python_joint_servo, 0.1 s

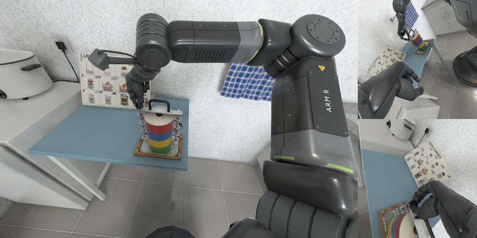R joints 141 39 -111 110 89 -68 65, 506 -121 1038, 0 1 -100, 99 11 0, 12, tips 15 33 124, 24 61 126, 6 60 125, -10 40 66, -21 39 60. L joints 134 74 -90 94 132 -96 -40, 393 338 1102, 0 -1 -100, -25 97 -1, 5, tips 15 -32 124, 15 -62 126, 6 -43 74, -10 -40 66, -22 -39 59. Torso joints 192. Base. Head -31 35. Camera 142 -45 1282, 61 -43 -67, -52 -85 8
right.servo_j([2.464, 0.678, -1.943, 1.918, 1.561, -1.185, 1.142])
right.gripper.move(0.012)
right.move_thumb(0.015, 0.033, 0.124)
right.move_index(0.024, 0.061, 0.126)
right.move_middle(0.006, 0.060, 0.125)
right.move_ring(-0.010, 0.040, 0.066)
right.move_little(-0.021, 0.039, 0.060)
left.servo_j([2.331, 1.283, -1.564, 1.646, 2.307, -1.677, -0.706])
left.gripper.move(0.005)
left.move_thumb(0.015, -0.032, 0.124)
left.move_index(0.015, -0.062, 0.126)
left.move_middle(0.006, -0.043, 0.074)
left.move_ring(-0.010, -0.040, 0.066)
left.move_little(-0.022, -0.039, 0.059)
torso.move(0.192)
base.move(0.000, 0.000, 0.000)
head.move(-0.548, 0.604)

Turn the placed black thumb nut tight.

right.servo_j([2.520, 0.477, -2.022, 1.855, 1.591, -1.439, 1.707])
right.move_thumb(0.015, 0.034, 0.124)
right.move_index(0.024, 0.060, 0.126)
right.move_middle(0.006, 0.060, 0.126)
left.servo_j([2.333, 1.282, -1.562, 1.645, 2.307, -1.678, -0.705])
left.gripper.move(0.006)
left.move_middle(0.006, -0.044, 0.074)
left.move_ring(-0.010, -0.040, 0.067)
left.move_little(-0.021, -0.039, 0.060)
